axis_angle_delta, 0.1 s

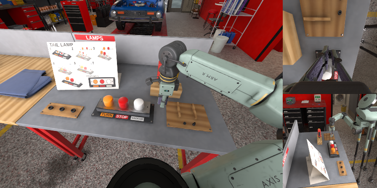R 586 -46 108, -1 -1 -100, -100 1 1, 8. Base. Head 8 45. Camera 237 11 509, 70 9 -71, 13 -99 0

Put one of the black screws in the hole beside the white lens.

position: 1.2 4.3 0.8; rotation: 0.84 -0.54 -0.04 0.5; gripper: 0.0
base: 0.0 0.0 0.0
head: 0.1 0.0
